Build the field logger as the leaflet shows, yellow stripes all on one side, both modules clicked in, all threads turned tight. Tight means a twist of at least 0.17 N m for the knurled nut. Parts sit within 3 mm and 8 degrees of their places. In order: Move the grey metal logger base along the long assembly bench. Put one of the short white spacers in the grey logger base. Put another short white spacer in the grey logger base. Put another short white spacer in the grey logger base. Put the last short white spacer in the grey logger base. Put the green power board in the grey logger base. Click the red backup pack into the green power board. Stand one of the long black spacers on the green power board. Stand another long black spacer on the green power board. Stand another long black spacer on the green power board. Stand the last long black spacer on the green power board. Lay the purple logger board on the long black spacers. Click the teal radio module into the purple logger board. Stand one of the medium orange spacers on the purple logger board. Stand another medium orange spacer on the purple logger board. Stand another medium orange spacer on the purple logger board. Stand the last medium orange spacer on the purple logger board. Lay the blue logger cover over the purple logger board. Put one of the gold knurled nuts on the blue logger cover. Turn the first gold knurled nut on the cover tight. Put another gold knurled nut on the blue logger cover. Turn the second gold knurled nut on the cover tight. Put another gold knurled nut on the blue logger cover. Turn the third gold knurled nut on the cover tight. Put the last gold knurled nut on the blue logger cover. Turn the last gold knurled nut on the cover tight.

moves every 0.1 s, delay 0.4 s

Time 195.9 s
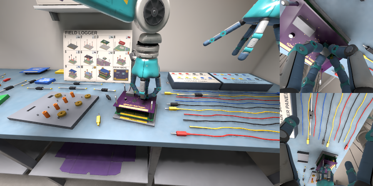C534 R575515327486599499441491420116t500435623i595500610m500565623r404500608e628457271 L504544317498600501526500597011t500514623i517500622m500489622r482500622e439469299 E500534

L500495499
L500495499
hold
hold
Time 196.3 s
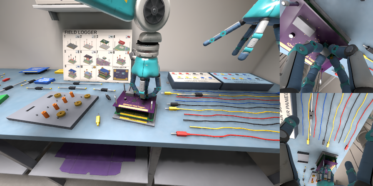C534 R575515327486599498441490420116t500435623i595500610m500565623r404500608e628457270 L504544317498600500526501597011t500514623i517500623m500489622r482500622e439469298 E500534

L500500499
L500503499t500493497i490500496m500509496r510500497
Lt500497499i496500499m500503499r503500499
Lt500501500i501500500m500499500r499500500
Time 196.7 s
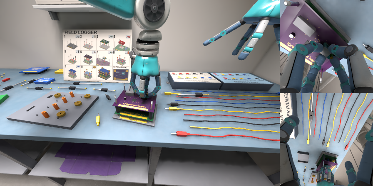C534 R575515327486599498441490420116t500435623i595500610m500565623r404500608e628457270 L504543317498600500526501597012t500514623i517500623m500489622r482500622e439468298 E500534

Lt500502500i502500500m500498500r498500500
Lt500503500i504500500m500496500r497500500
Lt500504500i504500500m500496500r496500500
Lt500510500i507500500m500490500r492500500
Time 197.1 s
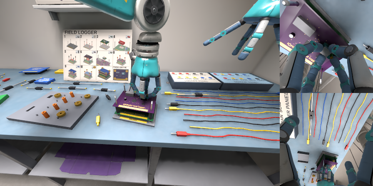C534 R575515327486599498441491420116t500435623i595500610m500565623r404500608e628457270 L504544317498600500526501597012t500515623i517500623m500489622r481500622e439469299 E500534

Lt500510499i504500500r495500500
Lt500506500m500492501r498500501
Lt500501500r502500501
hold
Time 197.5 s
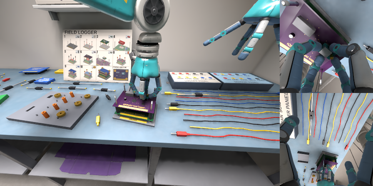C534 R575515327486599498441490420116t500435623i595500610m500565623r404500608e628457270 L504544317498600500526501597019t500518623i521500623m500485622r478500623e439469298 E500534

L500495499
L500492499
L500491500
L500491499
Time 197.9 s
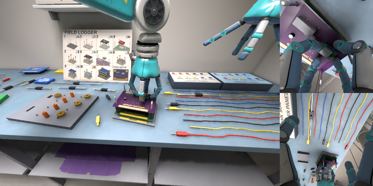C534 R575515327486599498441490420116t500435623i595500610m500565623r404500608e628457270 L504544317498600500526501597035t500525623i524500623m500477623r475500623e439469298 E500534

L500494499
L500497499
hold
hold
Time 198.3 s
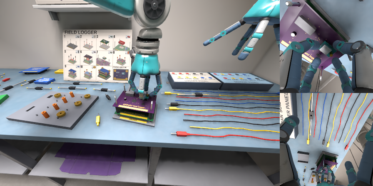C534 R575515327486599498441490420116t500435623i595500610m500565623r404500608e628457270 L504542317498600500526501597035t500525623i524500623m500476623r476500623e438468299 E500534

L494487500500500499500t500495500i495500500m500505500r505500500
Re500500500 L487477501500501498500e482483501
L471481502500504498500t500495500i495500500
L457490504500507500500t500497499i495500498m500505498r506500498
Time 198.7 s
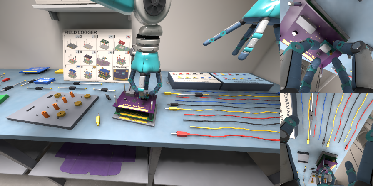C534 R575515327486599498441490420116t500435623i595500610m500565623r404500608e628457270 L504541317498600500526501597035t500525623i524500623m500476623r476500623e438467299 E500534

L450496505500507500500t500499500i499500500m500501500r501500500
L449498505500507500500
L449499505500507500500
L449499505499508500500
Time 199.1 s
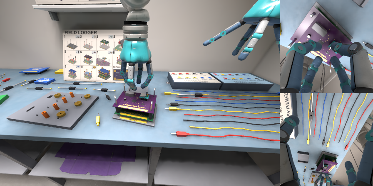C534 R575515327486599498441490420116t500435623i595500610m500565623r404500608e628457270 L495534318500600500530500595026t500520623i520500623m500481623r480500623e430462299 E500534

L449498505499508500500
L449499505500507501500
L449499505500507501500
L450499505500507500500
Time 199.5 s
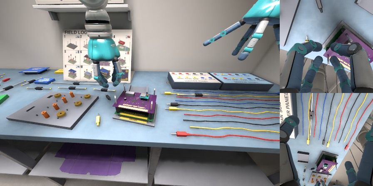C534 R575515327486599498441490420116t500435623i595500610m500565623r404500608e628457270 L472534321500600500540500592024t500519623i519500623m500481623r481500623e410460296 E500534

L450498505500507500500
L450499505500508500500
L453504505500508500500e476500481
L458510504500507500500e482502485
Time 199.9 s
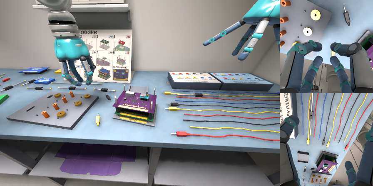C534 R575515327486599498441490420116t500435623i595500610m500565623r404500608e628457270 L450534323500600500551500586025t500519623i519500623m500481623r481500623e393459289 E500534

L473516503e490507492
L488519501500501501500e498508499
L497512500
hold
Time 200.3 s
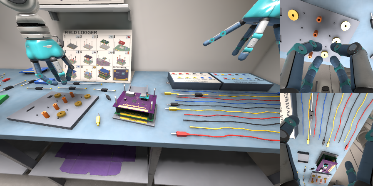C534 R575515327486599498441490420116t500435623i595500610m500565623r404500608e628457270 L428535326501600500560500580025t500519623i519500623m500481623r481500623e380459280 E500534

L500499498
hold
hold
hold
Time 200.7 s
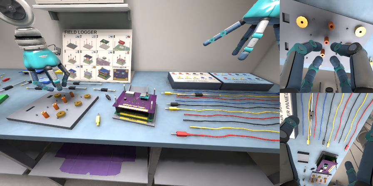C534 R575515327486599498441490420116t500435623i595500610m500565623r404500608e628457270 L423542327500600500562500579025t500519623i519500623m500481623r481500623e377461278 E500534

L500509498
L500519496
L500522497
L500521498
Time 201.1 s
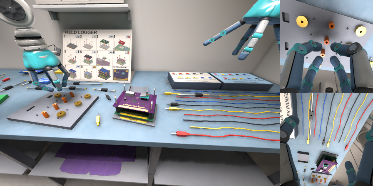C534 R575515327486599498441490420116t500435623i595500610m500565623r404500608e628457270 L423542327500600500562500579025t500519623i519500623m500481623r481500623e377461278 E500534

L500517499
L500512499
L500506499
hold
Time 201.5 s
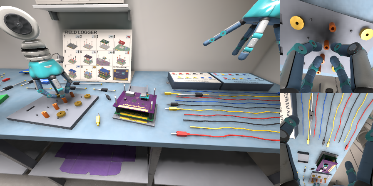C534 R575515327486599498441490420116t500435623i595500610m500565623r404500608e628457270 L423550326500600500562500579025t500519623i519500623m500481623r481500623e378465279 E500534

hold
Lt500496500i496500500m500505500r505500500
Lt500495500i495500500r506500500
Lt500495500i495500500m500505500
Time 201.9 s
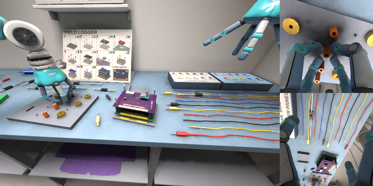C534 R575515327486599498441490420116t500435623i595500610m500565623r404500608e628457270 L423555326500600500562500579025t500519623i519500623m500481623r481500623e379468280 E500534

Lt500495500i495500500m500506500r506500500
Lt500495500i495500500m500506500r506500500
Lt500495500i495500500m500506500r506500500
Lt500495500i494500500m500506499r507500499
Lt500498499i497500498m500504498r504500498
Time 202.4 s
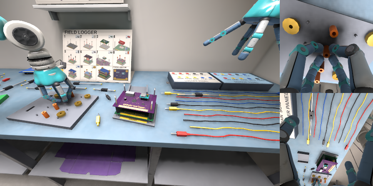C534 R575515327486599498441490420116t500435623i595500610m500565623r404500608e628457270 L423555326500600500562500579016t500515623i515500623m500485623r486500624e379468280 E500534

Lt500495497i492500495m500509495r509500495
Lt500491494i487500491m500514491r513500491
Li486500492m500514491r514500491
L500499499
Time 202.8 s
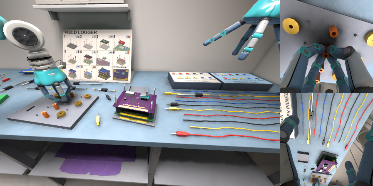C534 R575515327486599498441490420116t500435623i595500610m500565623r404500608e628457270 L423555326500600500562500579008t500511624i512500624m500489624r490500625e379468280 E500534

hold
Lm500513493
hold
L500497499
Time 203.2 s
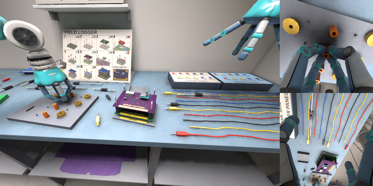C534 R575515327486599498441490420116t500435623i595500610m500565623r404500608e628457270 L423555326500600500562500579006t500510623i511500623m500491623r491500623e379468280 E500534

L500488499
L500476499
L500464500
L502456500
L510455500500498500500
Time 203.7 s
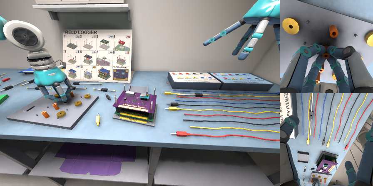C534 R575515327486599498441490420116t500435623i595500610m500565623r404500608e628457270 L423555326500600500562500579006t500510623i511500623m500490623r491500623e379468280 E500534

L522460500500496500500
L535474501500494500500e518488514
L544487502500491500500e527493521
L548495502500490500500
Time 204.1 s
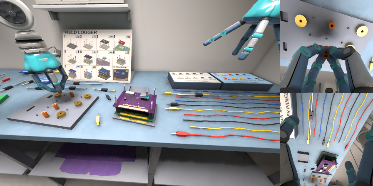C534 R575515327486599498441490420116t500435623i595500610m500565623r404500608e628457270 L423541326500600500562500579006t500510623i511500623m500490623r491500623e377461277 E500534

L550498501500491500500
L550499501500491500500
L549498501501490500500
L549498501501490500500
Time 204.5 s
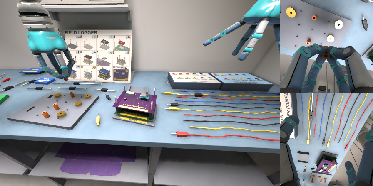C534 R575515327486599498441491420116t500435623i595500610m500565623r404500608e628457270 L437529327500600500554500584006t500510623i511500623m500490623r491500623e384456283 E500534

L549499501500491499500
L548499501500491499500
L544499501501492500500
L533503501501494500500
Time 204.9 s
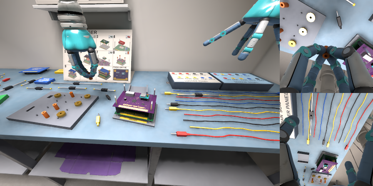C534 R575515327486599498441490420116t500435623i595500610m500565623r404500608e628457270 L459529327500600500541500591006t500510623i511500623m500490623r491500623e399457292 E500534

L521506500500496500500
L509504499
L502501499
hold
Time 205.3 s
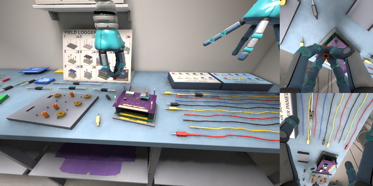C534 R575515327486599498441490420116t500435623i595500610m500565623r404500608e628457270 L480529328500600500528500596006t500510623i511500623m500490623r491500623e417459297 E500534

hold
L500503499
L499507498
L499508498
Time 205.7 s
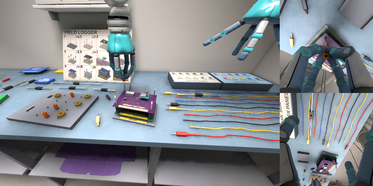C534 R575515327486599498441490420116t500435623i595500610m500565623r404500608e628457270 L486531328500600500525500597006t500510623i511500623m500490623r491500623e423461298 E500534

L499506499
L500505499t500491495i488501494r513501493
L500505499
hold
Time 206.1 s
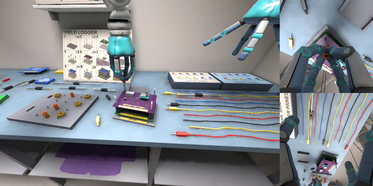C534 R575515327486599498441490420116t500435623i595500610m500565623r404500608e628457270 L486533328500600500525500597006t500510623i511500623m500490623r491500623e423462298 E500534

hold
hold
L500506499
L500514499
